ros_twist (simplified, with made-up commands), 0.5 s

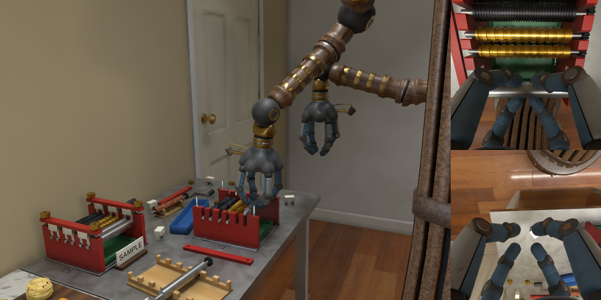R 464 -76 981, 0 -1 -100, 32 95 -1, 31, tips 0 -25 178, 26 0 179, 0 26 178, -26 0 179. L 414 250 876, 10 4 -99, 96 -28 9, 29, tips 0 25 176, 23 2 176, -3 -23 176, -23 -3 176. Base. Camera -462 944 1309, 81 -54 -23, -56 -83 -3

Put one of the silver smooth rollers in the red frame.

right_twist: {linear: {x: 0.000, y: 0.000, z: 0.000}, angular: {x: 0.00, y: 0.00, z: 0.00}}
right_gripper: {position: 0.031}
right_thumb: {thumb_x: 0.000, thumb_y: 0.000, thumb_z: 0.000}
right_index: {index_x: 0.000, index_y: 0.000, index_z: 0.000}
right_middle: {middle_x: 0.000, middle_y: 0.000, middle_z: 0.000}
right_ring: {ring_x: 0.000, ring_y: 0.000, ring_z: 0.000}
left_twist: {linear: {x: 0.001, y: -0.001, z: -0.025}, angular: {x: 0.00, y: 0.00, z: -0.01}}
left_gripper: {position: 0.014}
left_thumb: {thumb_x: 0.000, thumb_y: 0.000, thumb_z: 0.000}
left_index: {index_x: 0.000, index_y: 0.000, index_z: 0.000}
left_middle: {middle_x: 0.000, middle_y: 0.000, middle_z: 0.000}
left_ring: {ring_x: 0.000, ring_y: 0.000, ring_z: 0.000}
cmd_vel: {linear: {x: 0.000, y: 0.000}, angular: {z: 0.000}}
